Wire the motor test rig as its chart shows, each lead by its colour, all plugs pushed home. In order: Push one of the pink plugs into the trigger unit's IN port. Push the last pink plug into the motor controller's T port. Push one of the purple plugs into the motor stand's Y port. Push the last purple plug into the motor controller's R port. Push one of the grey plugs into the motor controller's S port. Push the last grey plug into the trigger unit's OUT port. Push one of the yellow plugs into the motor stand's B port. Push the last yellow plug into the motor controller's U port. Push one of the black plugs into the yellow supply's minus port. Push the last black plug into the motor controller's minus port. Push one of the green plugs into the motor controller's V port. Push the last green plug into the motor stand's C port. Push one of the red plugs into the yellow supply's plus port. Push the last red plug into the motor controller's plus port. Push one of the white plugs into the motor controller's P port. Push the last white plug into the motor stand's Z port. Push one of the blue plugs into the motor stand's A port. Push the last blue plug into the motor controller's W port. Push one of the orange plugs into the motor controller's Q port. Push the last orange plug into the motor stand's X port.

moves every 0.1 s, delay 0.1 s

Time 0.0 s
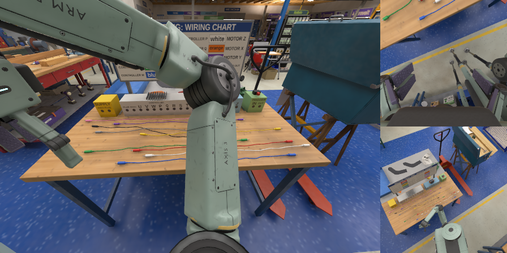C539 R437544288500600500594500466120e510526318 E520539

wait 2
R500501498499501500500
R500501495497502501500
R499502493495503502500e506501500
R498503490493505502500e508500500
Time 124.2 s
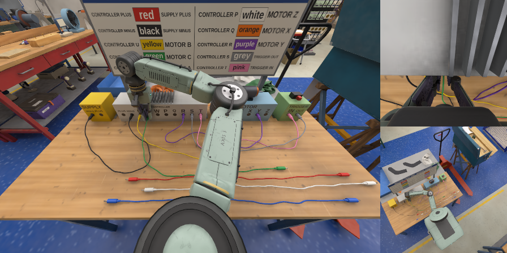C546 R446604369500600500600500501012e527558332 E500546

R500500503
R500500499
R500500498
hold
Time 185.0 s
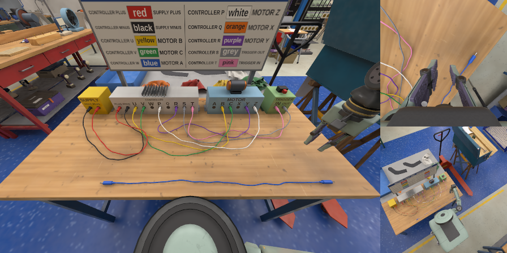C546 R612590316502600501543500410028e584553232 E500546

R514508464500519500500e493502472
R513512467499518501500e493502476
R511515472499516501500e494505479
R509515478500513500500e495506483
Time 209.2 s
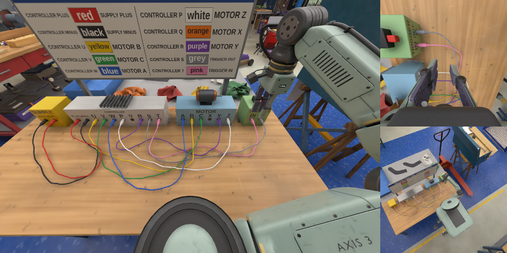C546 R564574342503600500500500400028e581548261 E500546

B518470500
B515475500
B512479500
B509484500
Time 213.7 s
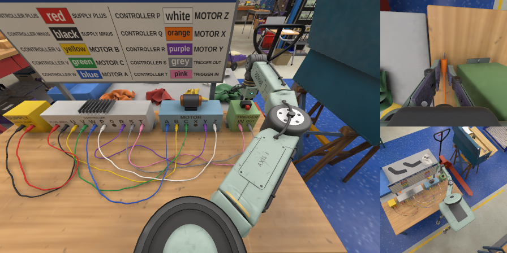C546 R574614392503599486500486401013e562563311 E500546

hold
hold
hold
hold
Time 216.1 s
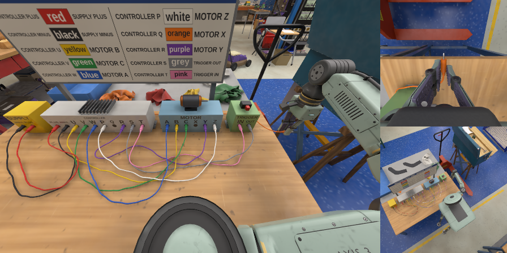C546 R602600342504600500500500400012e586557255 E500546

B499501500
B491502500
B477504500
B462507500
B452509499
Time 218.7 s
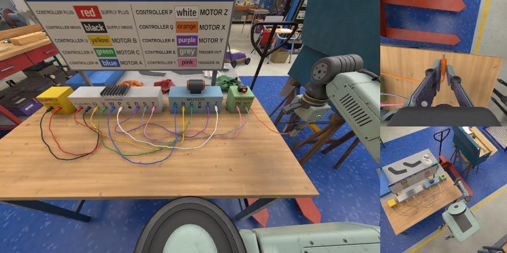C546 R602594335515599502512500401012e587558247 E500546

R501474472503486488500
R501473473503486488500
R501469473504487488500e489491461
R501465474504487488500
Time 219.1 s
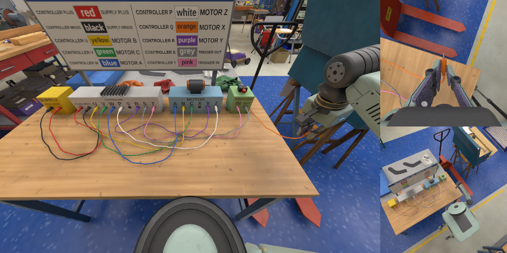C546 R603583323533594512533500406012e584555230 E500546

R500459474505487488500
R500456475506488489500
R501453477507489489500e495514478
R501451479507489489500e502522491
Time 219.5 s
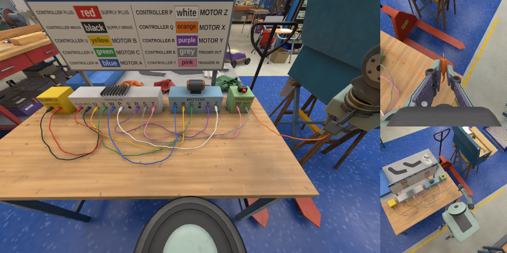C546 R603565311546585527551500414012e579554214 E500546

R501450481507491490500e504518499
R501449482507492491500e501507499
R501449483507492491500e500500501
R501448483507492491500e499496500
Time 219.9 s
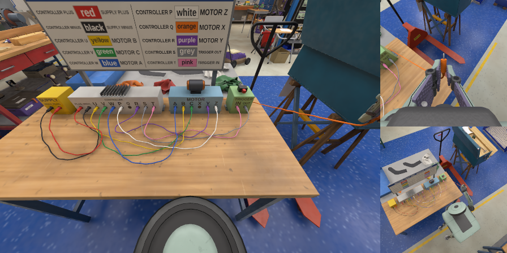C546 R603543302553573543564500423012e579560211 E500546

R501446481507493492500e500494503
R500445481507493492500
R501445481508494492500
R500447484509493492500
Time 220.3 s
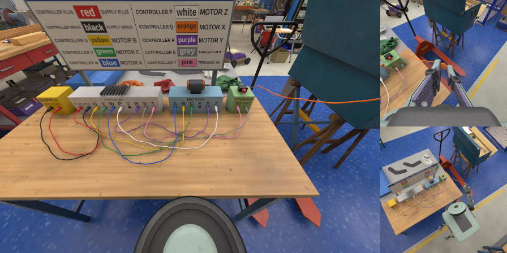C546 R603519295555561557573500431012e579558212 E500546

R500449486509493492500e495486498
R500449485509493493500e494484498
R499446484509493493500e495483502
R500448485509492494500e496483505
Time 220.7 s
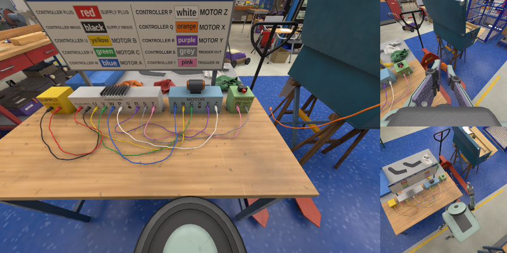C546 R603496287554547570580499440012e577551212 E500546

R500451486509493494500e495483504
R500456487509494495500e495485504
R500463490508495496500e495486503
R500475494505497497500
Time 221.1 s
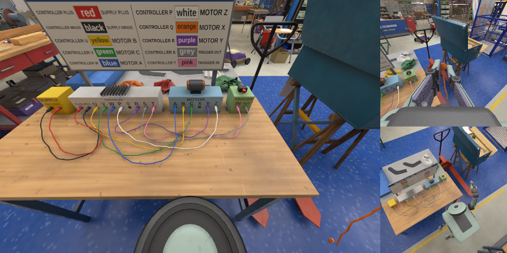C546 R602474280548533581586499449012e575543214 E500546

R500486497503498498500
R500495499
hold
hold
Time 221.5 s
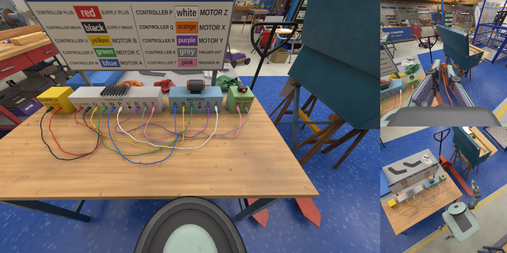C546 R602467278546527584588499452012e573540215 E500546

hold
hold
hold
R501501501
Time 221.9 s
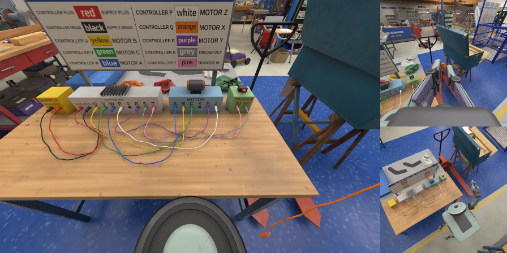C546 R602467279546527584588499452012e573540215 E500546

hold
hold
hold
hold
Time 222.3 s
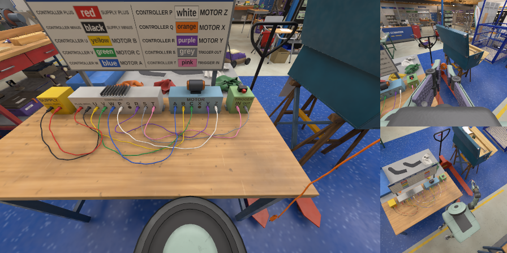C546 R603468279546527584588499452012e574541215 E500546

hold
hold
hold
hold
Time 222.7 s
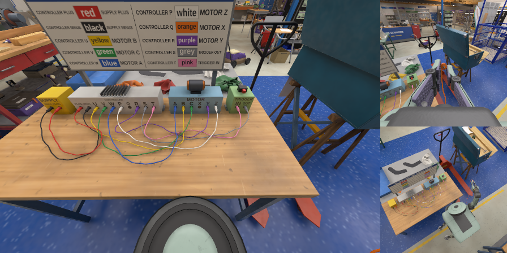C546 R603468279546527584588499452012e574541215 E500546

hold
hold
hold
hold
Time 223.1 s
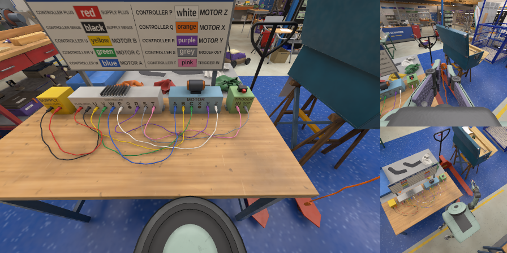C546 R603468279546527584588499452012e574541215 E500546

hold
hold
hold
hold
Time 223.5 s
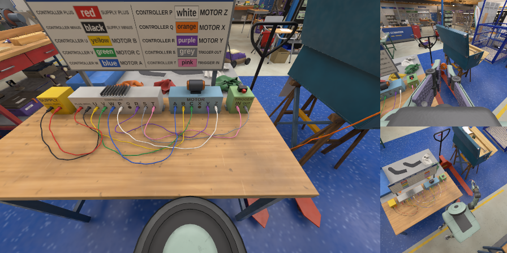C546 R603468279546527584588499452012e574541215 E500546

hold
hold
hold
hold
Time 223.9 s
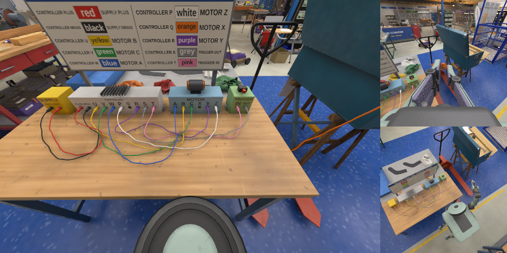C546 R603468279546527584588499452012e574541215 E500546

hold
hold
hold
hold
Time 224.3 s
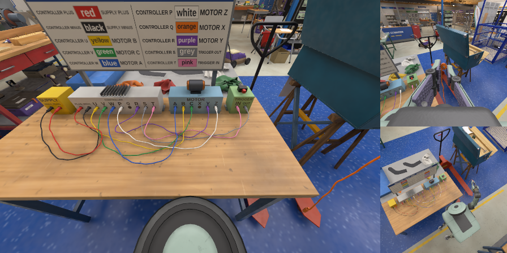C546 R603468279546527584588499452012e574541215 E500546

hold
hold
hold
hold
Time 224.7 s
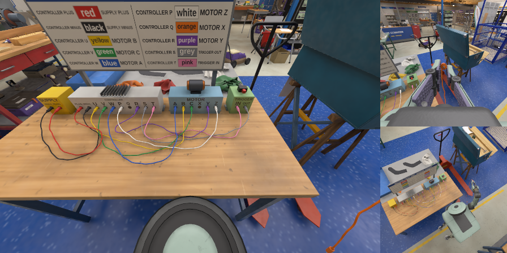C546 R603468279546527584588499452012e574541215 E500546

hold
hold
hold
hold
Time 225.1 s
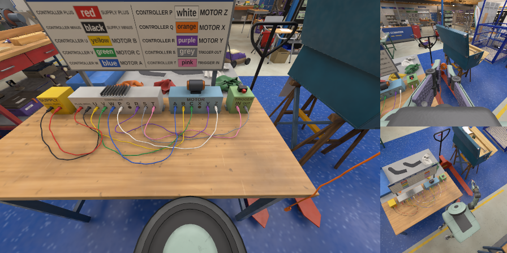C546 R603468279546527584588499452012e574541215 E500546

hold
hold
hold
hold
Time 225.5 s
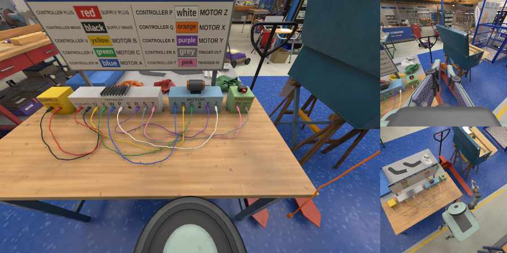C546 R603468279546527584588499452012e574541215 E500546

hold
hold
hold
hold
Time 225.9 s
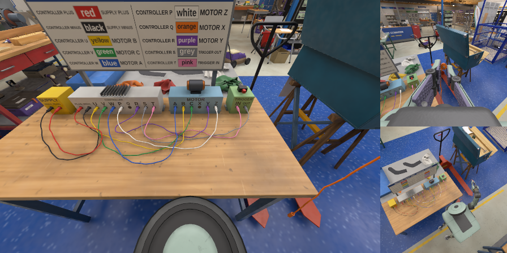C546 R603468279546527584588499452012e574541215 E500546

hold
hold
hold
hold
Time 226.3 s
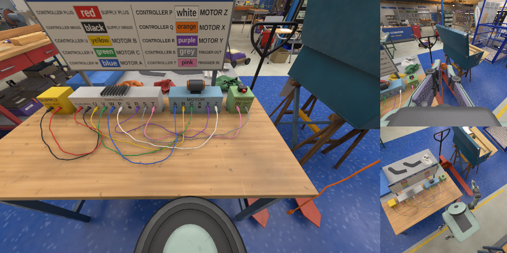C546 R603468279546527584588499452012e574541215 E500546

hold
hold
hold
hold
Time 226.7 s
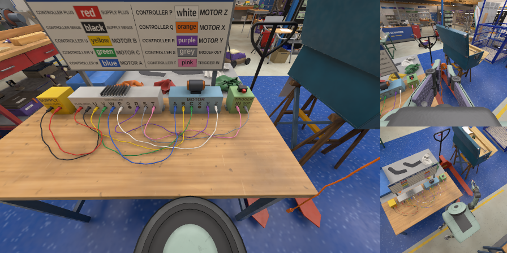C546 R603468279546527584588499452012e574541215 E500546

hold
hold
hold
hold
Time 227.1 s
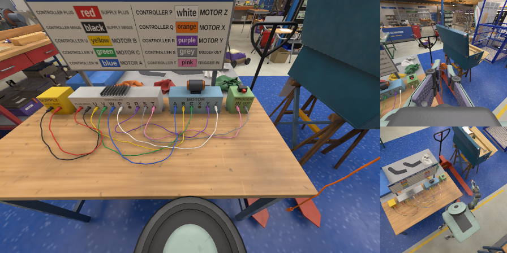C546 R603468279546527584588499452012e574541215 E500546

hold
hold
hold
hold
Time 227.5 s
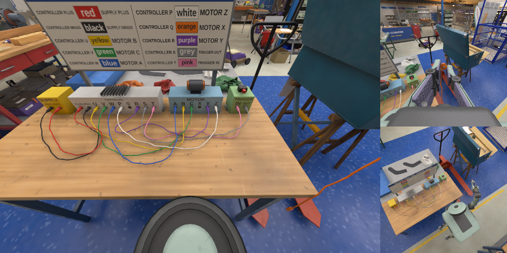C546 R603468279546527584588499452012e574541215 E500546

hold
R494497509501497499500
R487494519503494499500
R481491529504491498500
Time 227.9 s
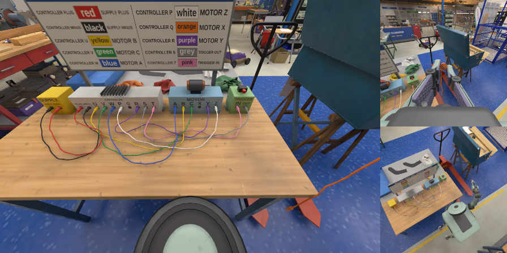C546 R602467280545526585589499454012e574541216 E500546

R477489534505489498500
R476488536505488498500e506498522
R475488536505488498500e505497521
R475489535505488499500
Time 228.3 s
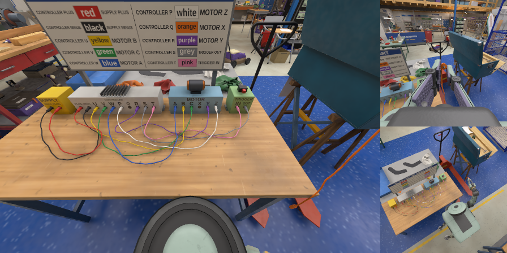C546 R592462294532520593595499468012e577540224 E500546

R475489534505488499500
R475488533505488499500
R474487531505488499500
R473487529505488500500
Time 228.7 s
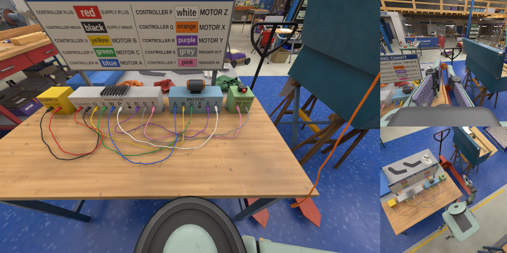C546 R581457309515513598599499485012e579539236 E500546

R473487527505489500500e500497521
R473486525505490500500e500498525
R474486523505490500500e499498535
R473486523505489500500e498499540
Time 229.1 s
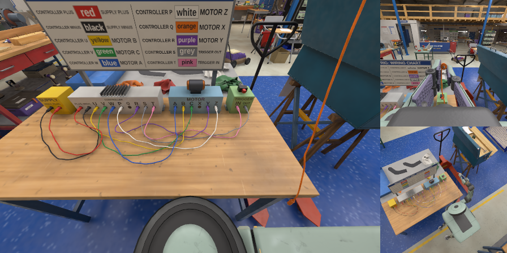C546 R569451321498506600600499502012e579537247 E500546

R473486522505490501500e495498540
R473486519504491501500e493496534
R473486518504491501500e493495525
R473486519504491501500
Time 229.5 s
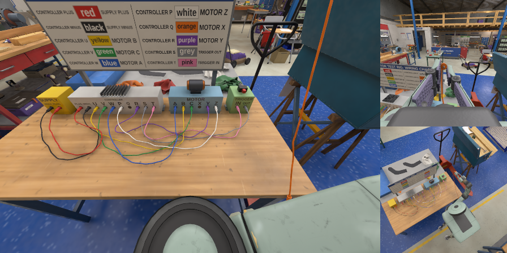C546 R558445331483499599599500517012e577535263 E500546

R473487519504491501500
R474487518504491501500
R474486517505491501500
R478488514504493501500
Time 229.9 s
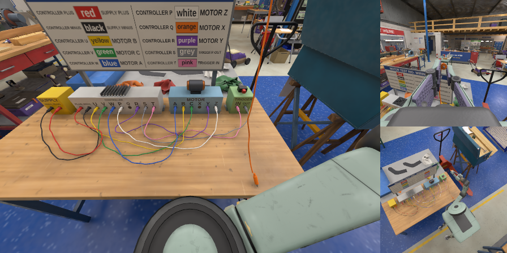C546 R546439339469494595595500531012e573533273 E500546

R484492511502495501500
R492496505501497501500
hold
hold
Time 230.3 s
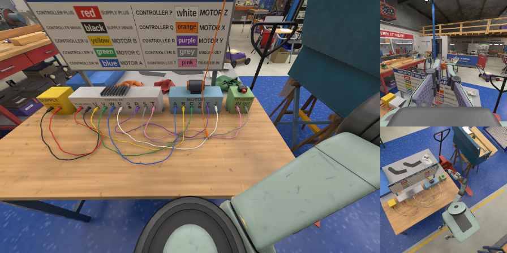C546 R538436344462490592592500538012e570532279 E500546

hold
hold
hold
hold
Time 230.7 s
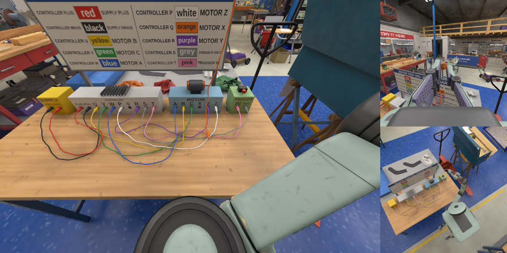C546 R538436344462490592592500539012e570532279 E500546

hold
hold
hold
hold
